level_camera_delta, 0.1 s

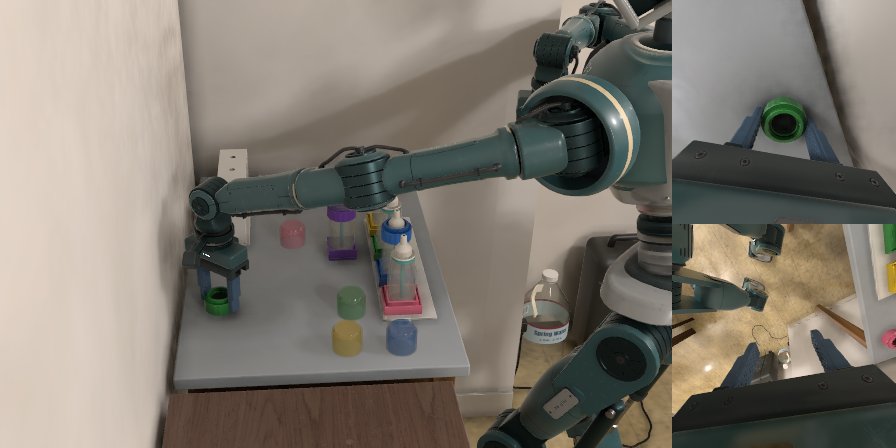R 399 770 1577, -1 100 0, -99 -1 17, 72. L -215 942 1330, 0 100 0, -82 0 57, 56. Base. Camera 962, 0 51 86, 100 0 0

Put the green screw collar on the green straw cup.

R500500500 L506477504500491500496 B500500500
